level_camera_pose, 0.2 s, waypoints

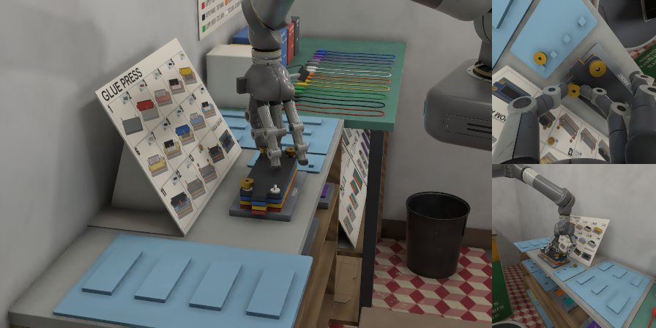R 38 538 1365, 0 100 0, 46 0 -89, 18, tips 0 -22 175, 30 99 175, 0 19 177, -30 95 176. Base. Camera 616, 0 39 92, 100 1 0
R509634591500600500546500411018t500500500i500500500m500500500r500500500 B500500500

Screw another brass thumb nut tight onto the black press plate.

R509634591500600500511500401003t500520492m500470486
